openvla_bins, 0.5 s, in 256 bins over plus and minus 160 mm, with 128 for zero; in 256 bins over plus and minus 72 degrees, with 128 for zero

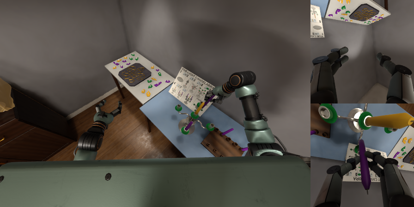R 356 -24 675, -11 35 93, -90 -44 6, 5, tips 0 -12 144, 12 13 146, -12 8 146. L -252 -2 602, 6 -68 73, -98 -18 -9, 68, tips 0 43 146, 12 -41 147, -12 -42 147. Base. Camera 1683, 0 -54 -84

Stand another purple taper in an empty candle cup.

24 100 144 138 108 76 0 128 128 128 128 128 128 128 128 128 127 128 128 128 128 128 137 128 128 128 128 128 128 128 128 128 128 128 128
